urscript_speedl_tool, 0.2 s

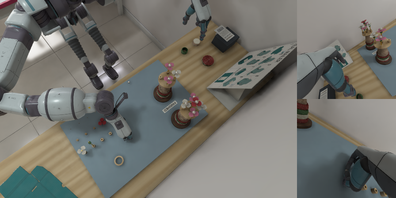R -92 938 155, 0 100 0, 49 0 -87, 0, tips 24 42 134, 27 69 136, 8 54 92. L 247 656 609, 0 100 0, -62 0 79, 68, tips 22 2 154, 21 -118 155, 9 -54 92. Base. Camera 949, 4 94 35, 100 -4 0

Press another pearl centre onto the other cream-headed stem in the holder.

speedl(in_tool([0.000, 0.000, 0.000, 0.00, 0.00, 0.00]), a=5) # right
rq_move(254) # right
set_thumb([0.000, 0.012, -0.004]) # right
set_index([0.002, -0.010, -0.007]) # right
set_middle([0.005, 0.000, -0.021]) # right
speedl(in_tool([0.000, 0.000, 0.000, 0.00, 0.00, 0.00]), a=5) # left
rq_move(109) # left
set_thumb([0.000, 0.000, 0.000]) # left
set_index([0.000, 0.000, 0.000]) # left
set_middle([0.000, 0.000, 0.000]) # left
set_base([0.000, 0.000, 0.00])
